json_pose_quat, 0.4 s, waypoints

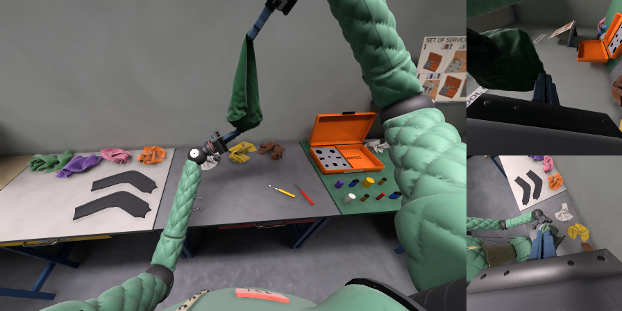R 685 -113 1520, 12 56 -82, 98 -22 0, 2. L 722 -79 1158, 29 -90 34, 22 -28 -93, 2. Base. Head -5 44. Camera 146 -10 1581, 71 -6 -70, -9 -100 0
{"right": {"position": [0.685, -0.113, 1.520], "rotation": [0.188, -0.743, -0.597, -0.235], "gripper": 0.002}, "left": {"position": [0.722, -0.079, 1.158], "rotation": [0.178, -0.052, 0.572, -0.799], "gripper": 0.002}, "base": [0.000, 0.000, 0.000], "head": [-0.088, 0.767]}

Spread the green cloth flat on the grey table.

{"right": {"position": [0.685, -0.121, 1.513], "rotation": [0.195, -0.742, -0.595, -0.240], "gripper": 0.004}, "left": {"position": [0.722, -0.073, 1.162], "rotation": [0.170, -0.062, 0.579, -0.795], "gripper": 0.000}}
